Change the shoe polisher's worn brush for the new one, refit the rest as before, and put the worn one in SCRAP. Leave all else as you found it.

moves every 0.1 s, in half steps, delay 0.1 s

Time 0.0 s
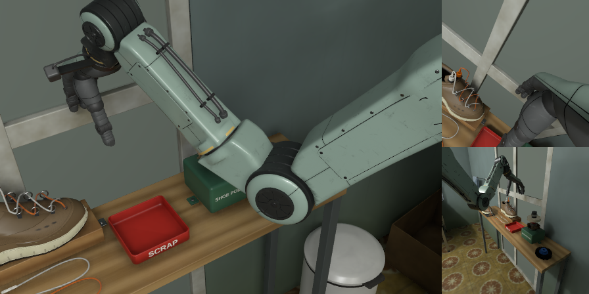C537 R441628444500600500442500581115t519487648i527625649m505626650r484626645e524623394

hold
R500494500
R500482500e500482500
R500466500e500464500
R500452500e499456502
R501450498e496456502
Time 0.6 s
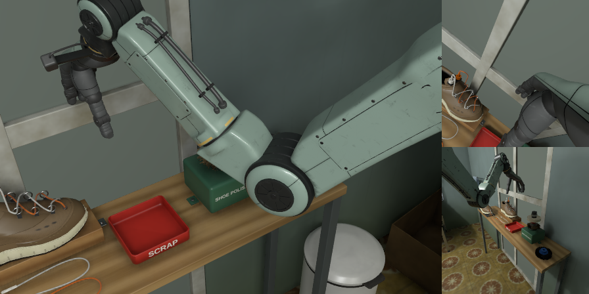C537 R441623444500600500442500581115t519487648i527625649m505626650r484626645e524619394

R500454500e497458500
R500460500e500460500
R500462500e500460500
R500464500e501462498
R500474500e505466497
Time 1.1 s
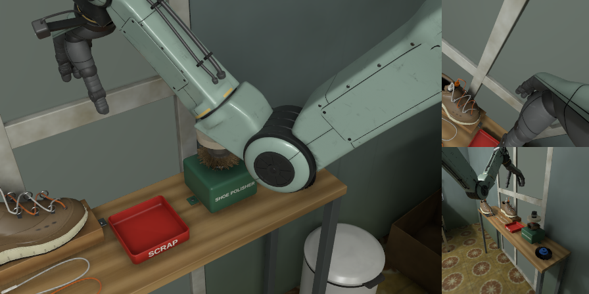C537 R441610444500600500442500581115t519487648i527625649m505626650r484626645e523607394

Re505482497
R500498500
hold
hold
hold
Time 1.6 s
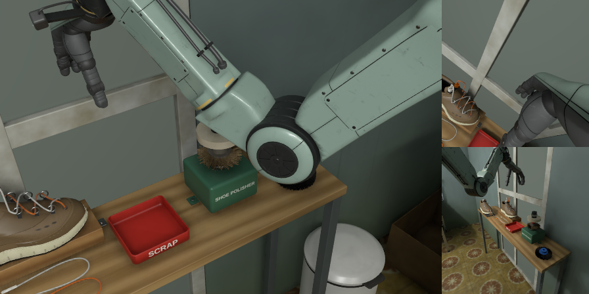C537 R441608444500600500442500581115t519487648i527625649m505626650r484626645e524603394

hold
Ri501500500r500497500
Ri502500500m501500500r500471500
Ri503500500m502500500r501436480
Rm503500500r502432450
Rr503457443
Rr502487461
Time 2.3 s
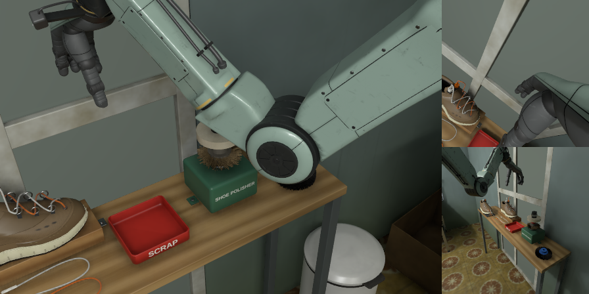C537 R441608444500600500442500581115t519487648i530625649m507626650r485561623e524603394

hold
Rr500500493
R504502501t500502501i500496501m500498500r500500495
R520506501500502500500t500505501i500492501m500494500
R539512504500506500500t500508501i500490500m500491500
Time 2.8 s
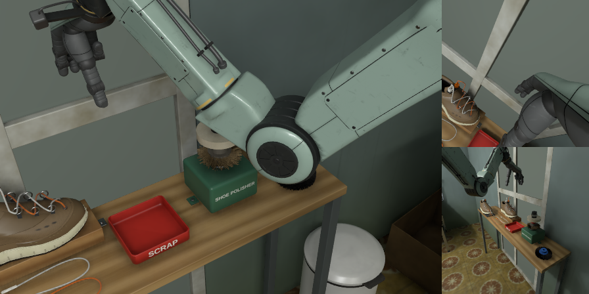C537 R441608444500600500442500581115t519487647i530625649m508626650r487548582e524603394

R562524511500512500500t500511501i500490500m500490500
R576532519500516500500t500509501i500490500m500490500
R587538525500522500500t500506500i500490500m500490500
R590540533500526500500t500504499i500496500m500489500
R589542540498528499500t500503498i500496500m500495500
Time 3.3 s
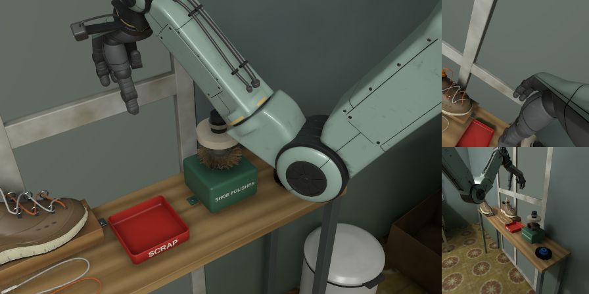C537 R458615448499600500453499588088t520501651i530606650m508610650r487548580e536611392

R587542546500530497500t500506499i500496500m500495500
R582544552500530497500t500508500
R578542557501530498500t500509500i500495500m500493499r500501499
R574542561501528498500t500501500i501500500m500499500r500501500
R570542563501526498500t499500500i501500500
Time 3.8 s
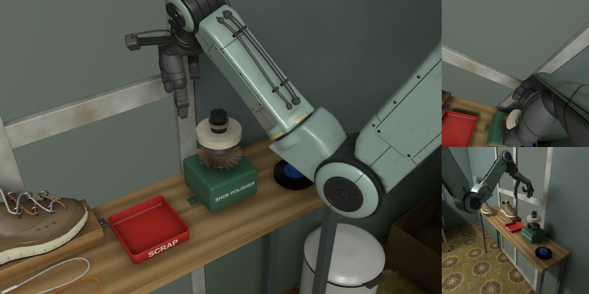C537 R481626461500600500479500598071t520510649i530600650m508601650r487548579e550617391

R561538564500522500500t500499500i500502500
R550532559500516500500t500501500
R532522546501510498500
R518514529
R508506512503502500500
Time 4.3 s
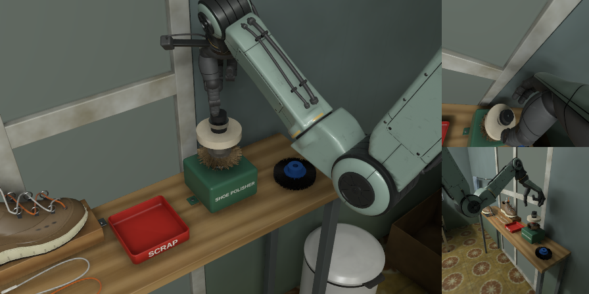C537 R496636477500600499497501600072t519511649i531601650m508601650r487549580e556618393

hold
hold
hold
R499508502500514500500t500502500i500498500m500498500
R499516504500526500500t500505500i500495500m500495500
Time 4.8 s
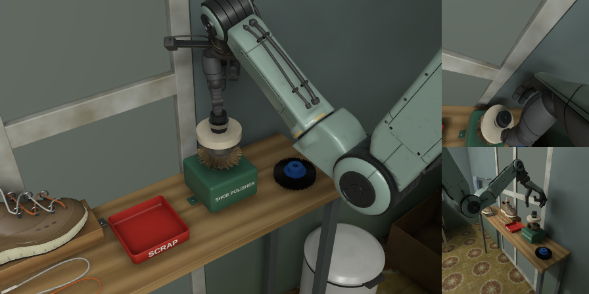C537 R498637478500600500498500600071t519511649i531601650m508601650r487549580e556618393

R500518503500532500500m500495500
R500514503500532500500t500504500i500495500m500495500
R499512502500532500500t500499500i501500500m500499500
R502512501500534500500t500509499i500495499m500496499r500500499
R502514501498534499500t500501500i500498500m500499500r500499500
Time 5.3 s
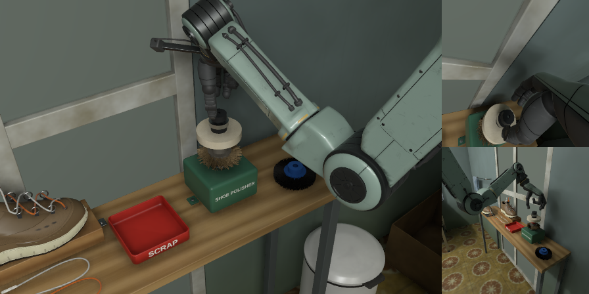C537 R497640479500600500523500597061t520516649i531595650m508595650r487549580e552617395

R499514502498532499500t500502500m500499500
R499512502501534498500
R502512501500534500500
R502512501500532500500
R500514500500532500500
